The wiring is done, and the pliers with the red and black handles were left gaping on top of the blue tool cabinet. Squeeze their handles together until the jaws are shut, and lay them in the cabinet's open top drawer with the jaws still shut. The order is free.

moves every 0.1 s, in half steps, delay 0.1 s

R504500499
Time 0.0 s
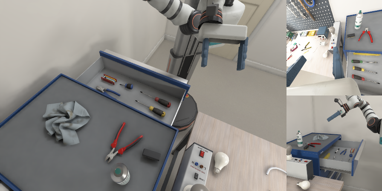C555 R551573331490554416401504515096e506550418

R502498498
R495490489498502498500
R482480472496504497500
R466474454496506497500
R443470437495508495500
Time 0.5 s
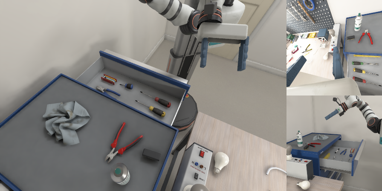C555 R546569325488552415402506517096e505553415

R422476425497512492500
R399494420501518492500
R377518423507522491500
R364548429513524490500
R357584440519526492500
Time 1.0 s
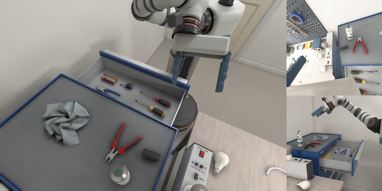C555 R520570306481556419406513532096e502564404

R359618456527526492500
R374644476533524494500
R395654499537522493500
R418652519537518493500
R441638528533512494500
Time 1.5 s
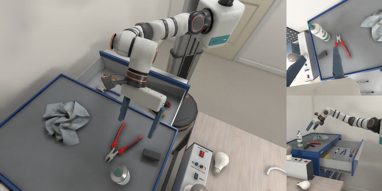C555 R483611299471580448417506556096e503587391

R457612530528508494500
R477576525520506495500
R492538517510504499500
hold
R502498504500500500500
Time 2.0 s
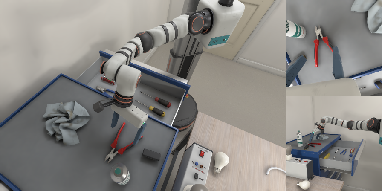C555 R476629304472588462420500560096e504592389

hold
hold
hold
hold
R504496503
hold
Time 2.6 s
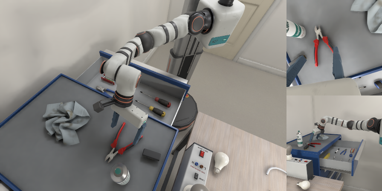C555 R477629304472588462420500560096e504592389

R502498504
hold
hold
R499514496
R497530490
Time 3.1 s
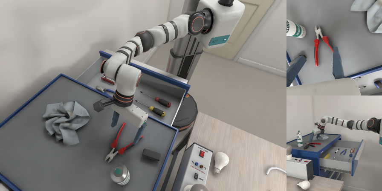C555 R477630304472588462420500560096e504593388

R492542487
R490548485
R492540487
R497526492
R500512498
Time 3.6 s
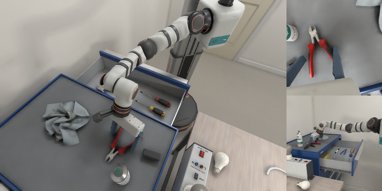C555 R474641300472588463420500560096e508599384

hold
hold
R508498497500500500483
R515498492500500500465
R519496490
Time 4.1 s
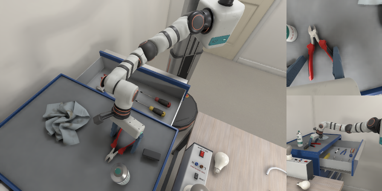C555 R475642298472588462420500560093e509600383

R519498492500500500460
R515498492500500500490
R513500494500500500490
R508500497500500500490
R504498499500500500460
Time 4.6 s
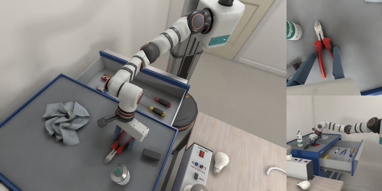C555 R478641296472589463420500560057e511601381

R502498502500500500460
R502498502498500500490
R502498502498500500490
R502498502500500500490
hold
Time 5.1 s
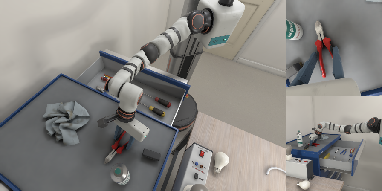C555 R478641296472588463420500560053e511601381

hold
R502496502
R502486502e500488500
R502472504e500474500
R502460504e500464500
R502448504e500458498
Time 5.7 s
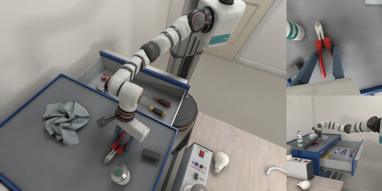C555 R478638296472589463420500560053e511596381

R502446504e500456498
R502454504e500458500
R502456502e500458498
R502456502e502458498
R502456504e500458500
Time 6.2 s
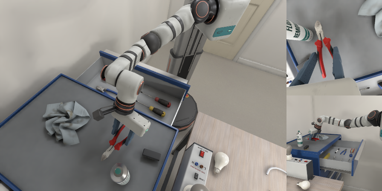C555 R478625296472588463420500560053e511584380

R502456504e500460500
R502456504e500460500
R504458503e500460500
R502458504e500460500
R502458504e502462498
